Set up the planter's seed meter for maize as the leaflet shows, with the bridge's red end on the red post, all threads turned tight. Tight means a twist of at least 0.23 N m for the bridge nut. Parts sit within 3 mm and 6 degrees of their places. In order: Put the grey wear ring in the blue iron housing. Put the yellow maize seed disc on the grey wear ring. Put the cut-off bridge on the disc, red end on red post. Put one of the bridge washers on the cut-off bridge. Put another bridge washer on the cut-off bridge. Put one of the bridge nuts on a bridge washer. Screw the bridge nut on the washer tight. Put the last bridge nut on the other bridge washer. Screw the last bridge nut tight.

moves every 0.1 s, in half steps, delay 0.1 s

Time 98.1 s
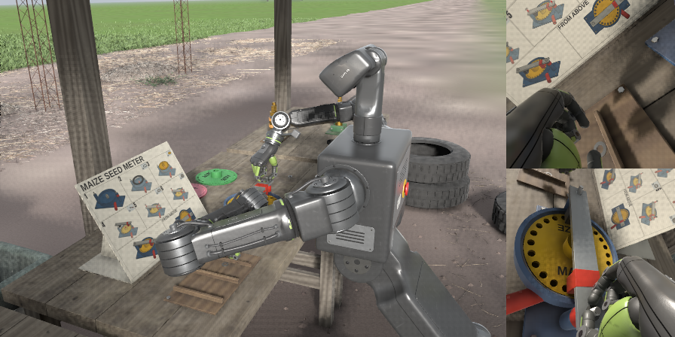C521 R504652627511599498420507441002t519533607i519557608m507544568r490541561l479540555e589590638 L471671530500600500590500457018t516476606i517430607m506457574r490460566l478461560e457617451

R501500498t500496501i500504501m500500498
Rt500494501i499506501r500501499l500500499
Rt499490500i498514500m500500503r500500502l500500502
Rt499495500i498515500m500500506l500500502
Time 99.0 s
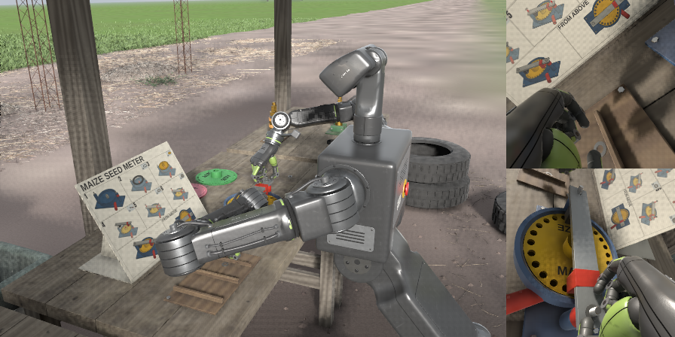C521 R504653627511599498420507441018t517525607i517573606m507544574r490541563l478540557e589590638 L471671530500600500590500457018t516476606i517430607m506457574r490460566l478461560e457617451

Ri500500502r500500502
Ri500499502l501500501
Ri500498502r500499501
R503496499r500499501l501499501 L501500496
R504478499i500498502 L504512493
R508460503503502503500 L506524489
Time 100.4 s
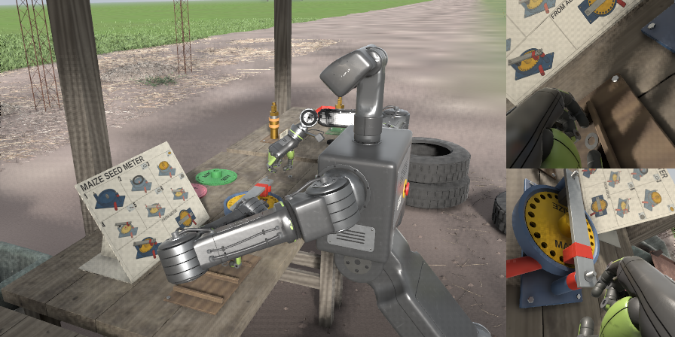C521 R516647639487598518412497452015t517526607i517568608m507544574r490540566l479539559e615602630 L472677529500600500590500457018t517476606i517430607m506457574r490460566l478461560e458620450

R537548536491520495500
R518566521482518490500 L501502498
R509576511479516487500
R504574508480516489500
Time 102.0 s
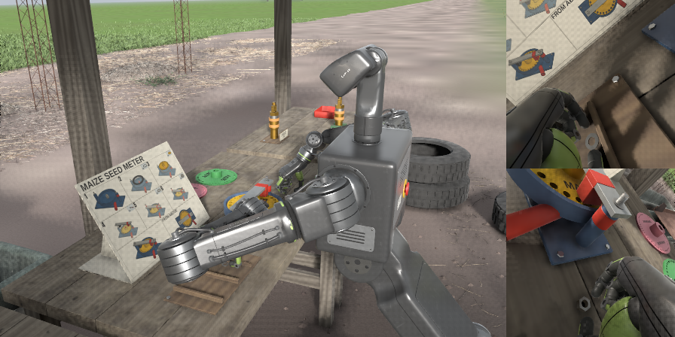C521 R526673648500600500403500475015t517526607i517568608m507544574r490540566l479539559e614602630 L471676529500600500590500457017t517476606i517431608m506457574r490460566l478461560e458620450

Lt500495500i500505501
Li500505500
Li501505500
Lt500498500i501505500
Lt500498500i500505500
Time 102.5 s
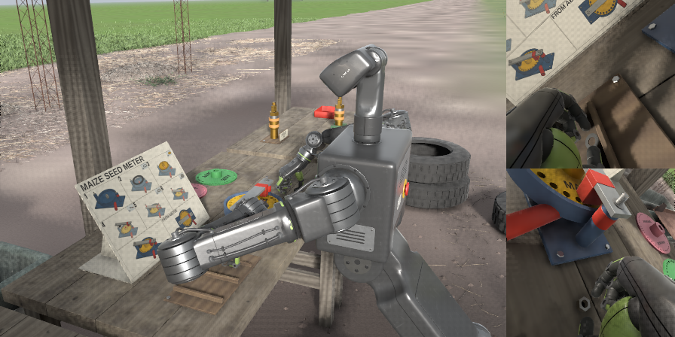C521 R526673648500600500403500475015t517526607i517568608m507544574r490540566l479539559e614602630 L471677529500600500590500457010t517471606i518436608m506457574r490460566l478461560e458620450

Lt500498500i500505500
Lt500497500i500504500
Lt500499500i500500501
Lt500499499i500502499m500500499r500500499l500500499
Lt501497498i501503498m500500497r500500497l501500497
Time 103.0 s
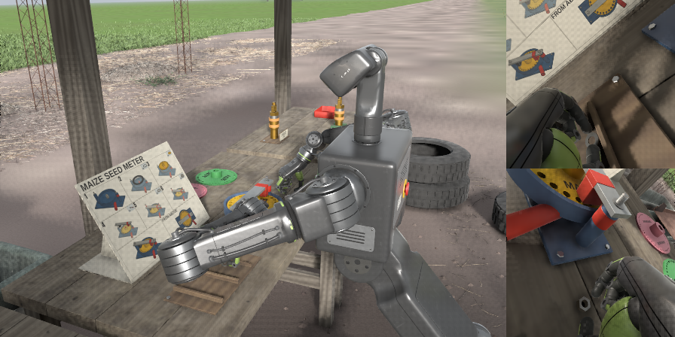C521 R526673648500600500403500475015t517526607i517568608m507544574r490540566l479539559e614602630 L471676529500600500590500457007t517470607i518439608m506457574r490460566l478461560e458620450

L501500496
L501494496i501505499m500500497r500500497l501499497
L501486498m500500497r500500497
L500478500t499497499m500500497r500500497l500500498
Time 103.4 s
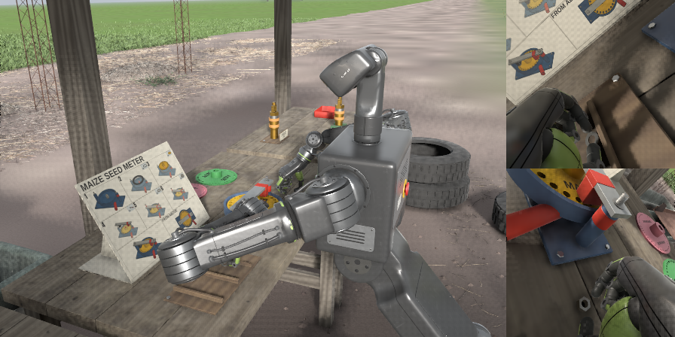C521 R526673648500600500403500475015t517526607i517568608m507544574r490540566l479539559e614602630 L472676529500600500590500457006t518469606i518439608m506457571r490460563l479461557e458620450

L501476498i501505497m500500497r500500497l500500498e494482504
Re499494504 L501468498t499498498m500500497l500500498
L501464498t499499499i500504498m500499498r499499499l500499499
L501474498r499498500
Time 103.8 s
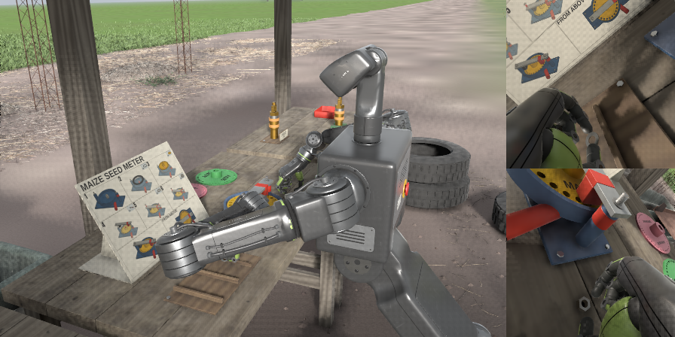C521 R526673648500600500403500475015t517526607i517568608m507544574r490540566l479539559e614601630 L472671529500600500590500457006t518469607i518439608m506457567r491460560l479460554e457617450

Lt500499499m500500501l500500501
hold
hold
L504486518508506507500
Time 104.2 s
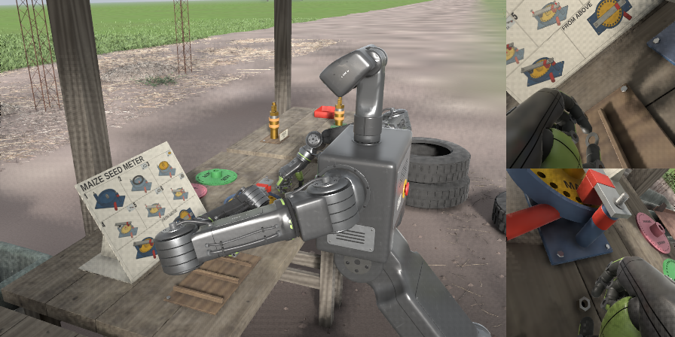C521 R526673648500600500403500475015t517526607i517568608m507544574r490540566l479539559e614601630 L472668529500600500590500457006t518469607i518439608m506456567r490458560l478460554e456616450

L508474539516512514500
L512458553520516517500
L512448557520520517500
L512440559520522517500e495478534
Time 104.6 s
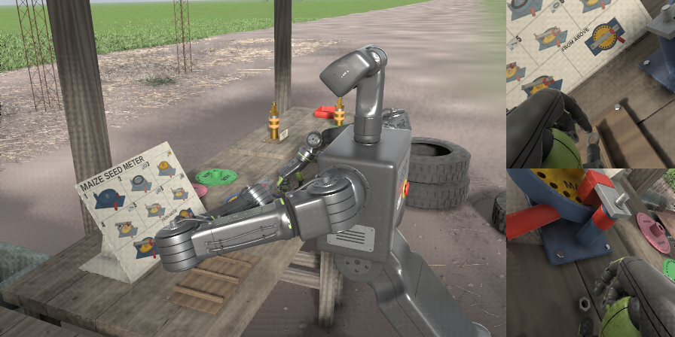C521 R526673648500600500403500475015t517526607i517568608m507544574r490540566l479539559e614601630 L473663537493599509587511451006t518469607i518439608m506456567r490458560l478460554e456615454

L511438561518522515500e493472533
L510436565511522510500e495470540
R501496496 L509438566503522503500e499464548
L510440571492522497500e498450556
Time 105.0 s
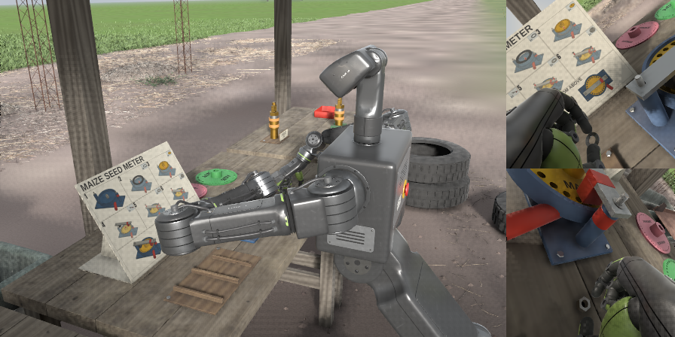C521 R526673648500600500403500475015t517526607i517568608m507544574r490540566l479539559e614601630 L475651551485596523576526440006t518469607i518439608m506456567r490458560l478460554e455610462

L509448573482522492500
L509470568479522489500
R501496498 L507494559479520489500
L505518542480518489500
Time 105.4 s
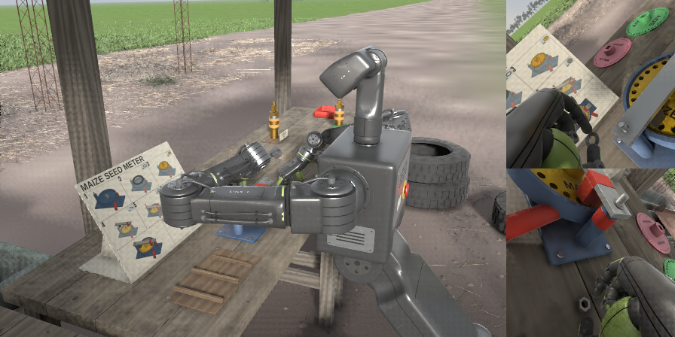C521 R526673648500600500403500475015t517526607i517568608m507544574r490540566l479539559e615602630 L476641567493599513566515426006t518469607i518439608m506456567r490458560l478460554e455600475

L503528528484514490500t499498498i501504498
L502522513
L502508501499502497500t499499499
hold
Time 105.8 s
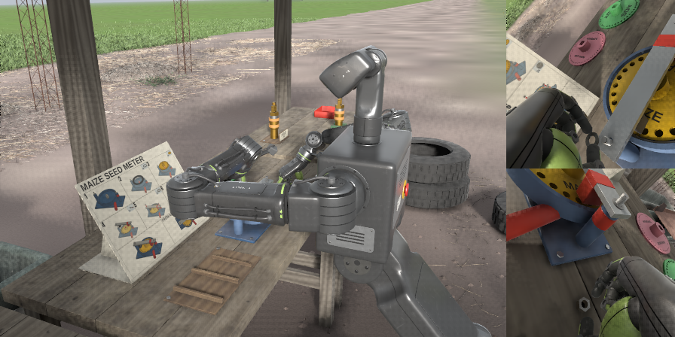C521 R526673648500600500403500475015t517526607i517568608m507544574r490540566l479539559e615602630 L477646574500600502559502419006t517469607i518439608m506456567r490458560l478460554e457601483

hold
hold
L501498498
L504502501499500502500
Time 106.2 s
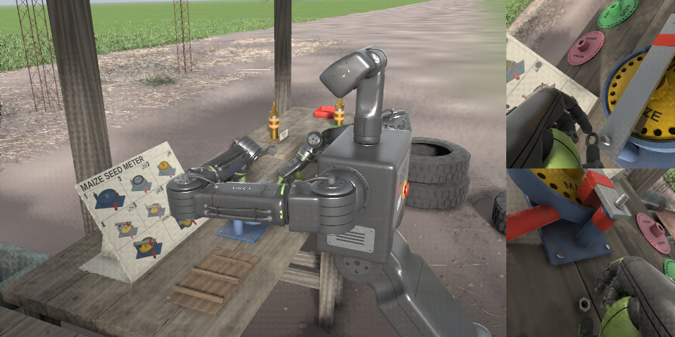C521 R526673648500600500403500475015t517526607i517568608m507544574r490540566l479539559e615602630 L477646573500600502558501419007t517469607i518439608m506456567r490458560l478460554e457601482

L509510505499500504500
L511512506
L506510502
L503506499
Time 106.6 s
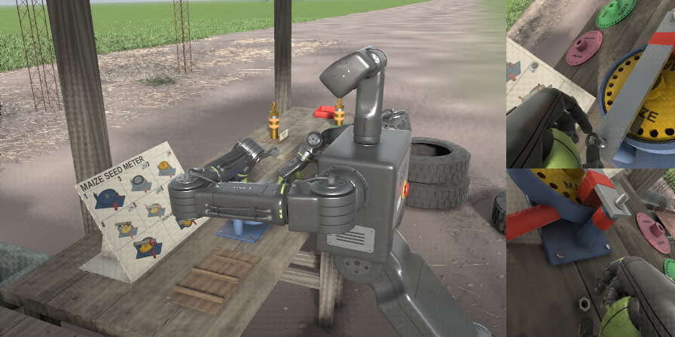C521 R526673648500600500403500475015t517526607i517568608m507544574r490540566l479539559e615602630 L479648575499600501558502419007t517469607i518439608m506456567r490458560l478460554e458602484

L501504498
L501504498500500500500
L501506498
L501504498
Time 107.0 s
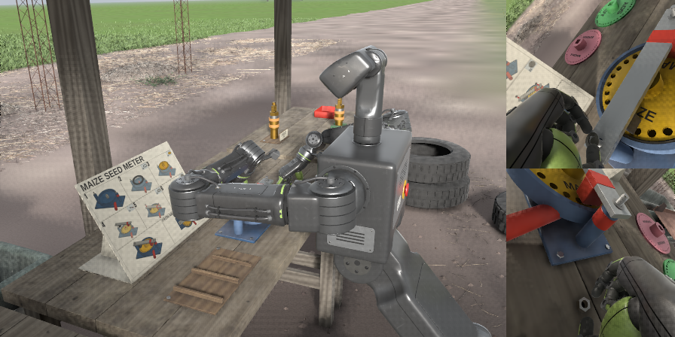C521 R526673648500600500403500475015t517526607i517568608m507544574r490540566l479539559e615602630 L479650575499600501558502419007t517469607i518440608m506456567r490458560l478460554e458603485

hold
hold
hold
hold
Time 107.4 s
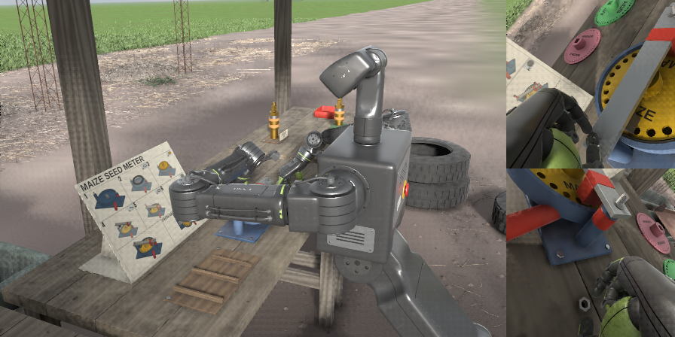C521 R526673648500600500403500475015t517526607i517568608m507544574r490540566l479539559e615602630 L479650575499600501558502419006t517469607i518440608m506456567r490458560l478460554e458603485

hold
L501496496
hold
hold
hold
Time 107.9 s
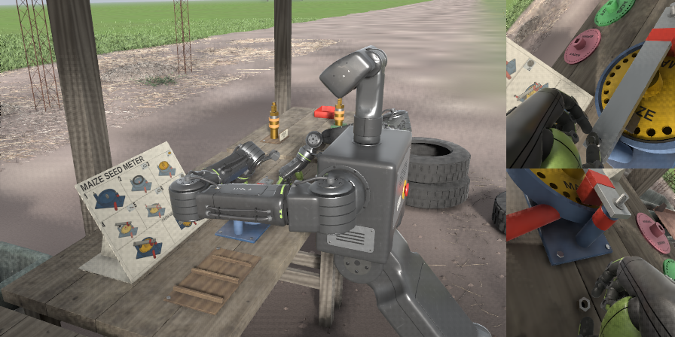C521 R526673648500600500403500475015t517526607i517568608m507544574r490540566l479539559e615602630 L479650575499600501558502419006t517469607i518440608m506456567r490458560l478460554e458603485

L501504496t501496497i501505497m500500501r500500501
L501510496t501493496i501508496m500500499r500500499l501500499e501498503
L501512498t501491496i501510495m500499498r500499498l500499498
L501510498t500493497i501508496m500500498r500500498
Lt500498499i501503499m500500501r500500501l500500501
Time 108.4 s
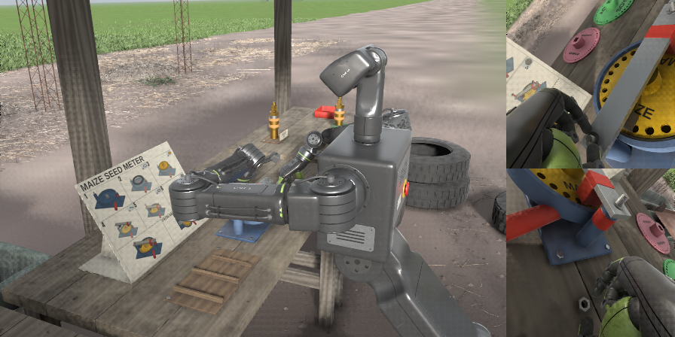C521 R526673648500600500403500475015t517526607i517568608m507544574r490540566l479539559e614601630 L479652575499600501558502419006t518469607i518439608m506456567r490458559l478460553e458603484

L501500498t500501500i500499500
Lt500504501i500496500
Lt500506501i500494500
Lt500505499i499493500m500501503r500500502l500500502
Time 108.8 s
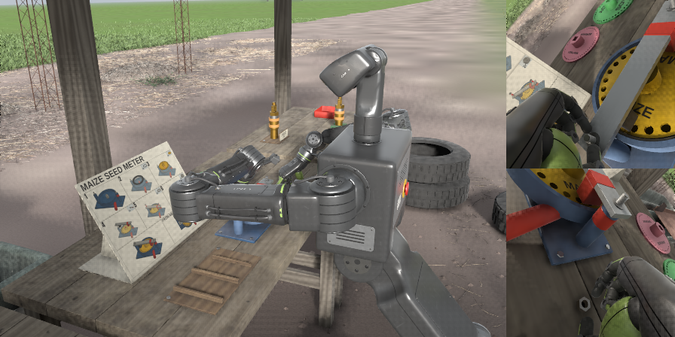C521 R526673648500600500403500475015t517526607i517568608m507544574r490540566l479539559e614601630 L479653575499600501558502419008t517470607i518438608m506456567r490458560l478459554e458604484

L501498496m500501505
Lm500500505r500500502
Lr500500502l500500502
Lm500500502r500500502
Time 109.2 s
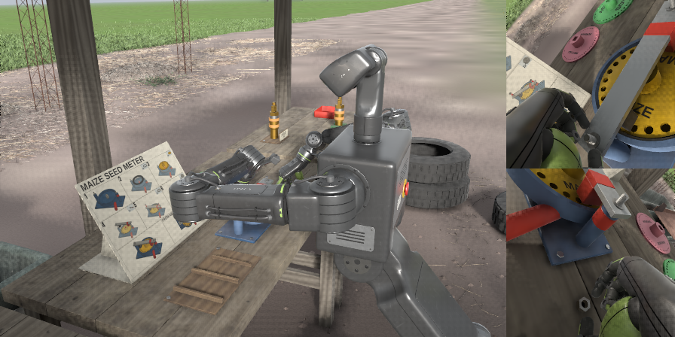C521 R526673648500600500403500475015t517526607i517568608m507544574r490540566l479539559e614601630 L479653575499600501558501419016t517475606i517432608m506457572r490458562l478460556e458604484

Lt500499500r500500502
Lm500500501l501500501
Lr500501501
R499498497 L501494496r500501501l501501501
R494508494 L498472493
R490518492500502500500 L493452483504498501500r500501501
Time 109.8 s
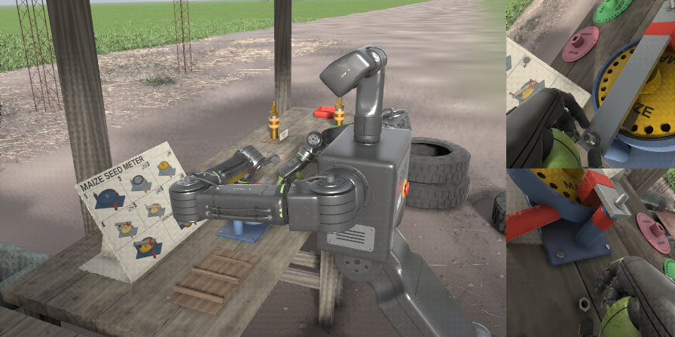C521 R526673648500600500403500475015t517526607i517568608m507544574r490540566l479539559e614601630 L479653574499600501558501419016t517474606i517431608m506457574r490459565l479460559e458604484

R492520493 L480450453513494506500l500501501
R497518495t500504500i501495500 L466458425523490514500
R499508496 L458462412522488516500e484492404
Ri500495500 L459460410516488514500e492486406
